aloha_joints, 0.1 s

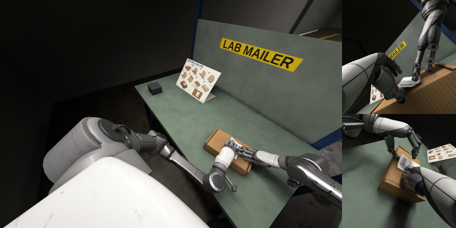R joints 55 49 -75 103 78 -43 -21, 589 -118 914, 0 -6 -100, 16 98 -6, 41, tips 30 105 101, 29 154 106, 5 168 107, -19 156 106. L joints 29 21 -81 92 -59 -88 105, 570 24 956, 79 10 -60, -59 -8 -80, 42, tips 14 -22 131, 25 -81 135, 6 -81 135, -11 -81 132. Torso joints 865. Base. Camera 112 54 1566, 51 48 -72, 69 -73 0
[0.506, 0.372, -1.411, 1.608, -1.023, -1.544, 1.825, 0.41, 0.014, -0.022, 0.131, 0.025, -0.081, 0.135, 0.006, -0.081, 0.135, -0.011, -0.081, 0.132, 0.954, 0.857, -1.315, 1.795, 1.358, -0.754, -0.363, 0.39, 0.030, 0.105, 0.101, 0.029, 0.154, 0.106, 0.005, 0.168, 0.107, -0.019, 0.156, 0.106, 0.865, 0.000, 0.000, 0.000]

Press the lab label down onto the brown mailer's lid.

[0.491, 0.374, -1.417, 1.621, -1.032, -1.552, 1.818, 0.61, 0.010, -0.001, 0.132, 0.024, -0.081, 0.135, 0.006, -0.081, 0.135, -0.011, -0.082, 0.132, 0.974, 0.835, -1.338, 1.774, 1.340, -0.800, -0.328, 0.25, 0.030, 0.104, 0.102, 0.028, 0.154, 0.105, 0.002, 0.151, 0.123, -0.018, 0.154, 0.108, 0.864, 0.000, 0.000, 0.000]
